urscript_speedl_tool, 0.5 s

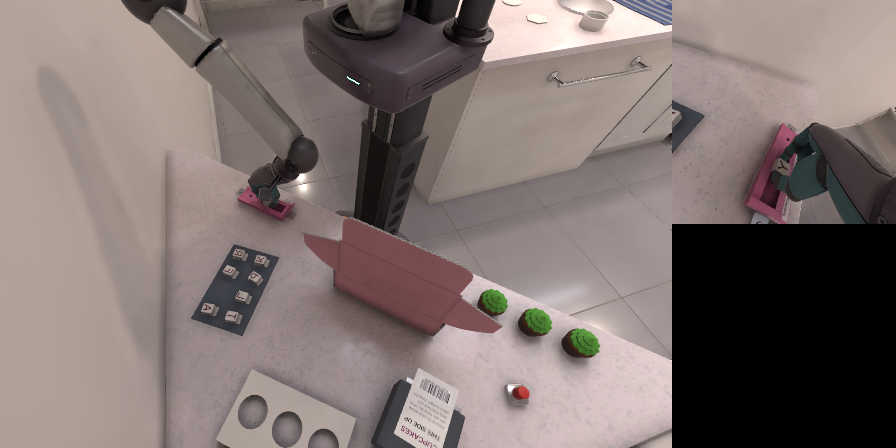R -177 664 528, 0 100 0, -88 0 47, 7, tips 16 32 124, 15 63 125, 6 45 63, -10 43 56, -22 42 50. Base. Camera 693, 1 82 57, 100 -1 0

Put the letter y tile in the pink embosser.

speedl(in_tool([0.000, 0.000, 0.000, 0.00, 0.00, 0.00]), a=5)
rq_move(212)
set_thumb([-0.003, -0.021, 0.002])
set_index([-0.002, 0.019, 0.002])
set_middle([0.000, -0.001, 0.006])
set_ring([0.001, 0.000, 0.003])
set_little([-0.001, -0.002, 0.005])
set_base([0.000, 0.000, 0.000])
